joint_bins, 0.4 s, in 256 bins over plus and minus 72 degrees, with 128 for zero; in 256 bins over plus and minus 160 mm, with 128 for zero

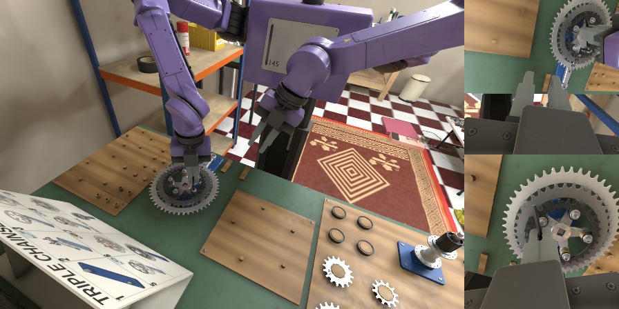R joints 114 26 44 99 -54 -61 41, 505 -143 103, 3 4 -100, 54 -84 -2, 4. L joints 126 30 57 121 -61 -52 98, 422 -2 224, 16 -31 -94, 4 -95 32, 22. Torso joints 818. Base. Camera 840 99 546, -70 -28 -65, -43 90 8

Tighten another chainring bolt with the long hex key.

126 129 130 128 127 126 120 0 128 128 128 128 128 128 128 58 128 128 128 128
